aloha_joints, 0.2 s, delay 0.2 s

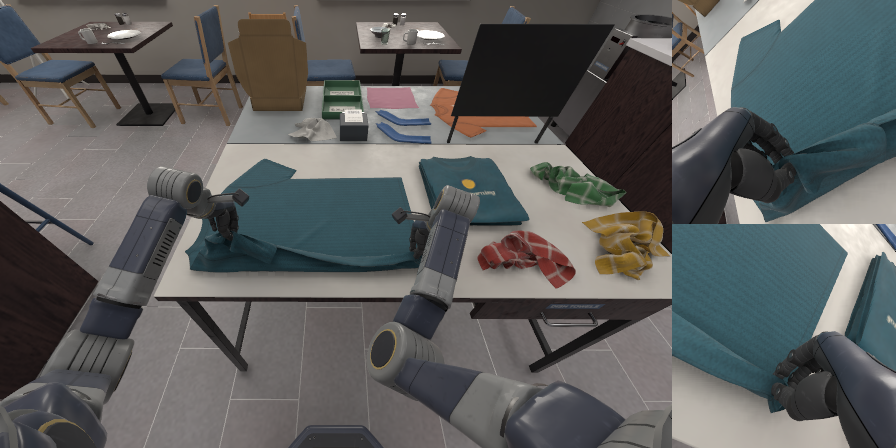R joints -27 43 52 76 -25 -85 -23, 555 -220 852, -29 0 -96, 96 -1 -29, 0, tips 18 46 122, 24 59 127, 3 52 124, -12 49 122, -27 51 109. L joints 42 48 -52 81 32 -84 13, 572 271 915, -18 0 -98, -98 1 18, 3, tips 16 -42 121, 21 -60 124, 4 -62 124, -12 -58 122, -27 -60 109. Torso joints 609. Base. Head 0 48. Camera 113 1 1469, 67 0 -74, 0 -100 0
[0.729, 0.841, -0.904, 1.413, 0.566, -1.473, 0.228, 0.04, 0.016, -0.042, 0.121, 0.021, -0.060, 0.124, 0.004, -0.062, 0.124, -0.012, -0.058, 0.122, -0.027, -0.060, 0.109, -0.476, 0.742, 0.903, 1.326, -0.437, -1.478, -0.404, 0.00, 0.018, 0.046, 0.122, 0.024, 0.059, 0.127, 0.003, 0.052, 0.124, -0.012, 0.049, 0.122, -0.027, 0.051, 0.109, 0.609, 0.000, 0.000, 0.000, -0.001, 0.836]

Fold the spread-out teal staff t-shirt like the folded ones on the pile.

[0.586, 0.957, -0.874, 1.124, 0.622, -1.403, 0.194, 0.00, 0.017, -0.050, 0.118, 0.020, -0.053, 0.122, 0.004, -0.060, 0.124, -0.012, -0.058, 0.122, -0.027, -0.060, 0.109, -0.386, 0.849, 0.860, 1.137, -0.529, -1.517, -0.372, 0.00, 0.021, 0.076, 0.103, 0.019, 0.034, 0.115, 0.004, 0.044, 0.120, -0.012, 0.049, 0.122, -0.027, 0.051, 0.109, 0.608, 0.000, 0.000, 0.000, 0.000, 0.836]
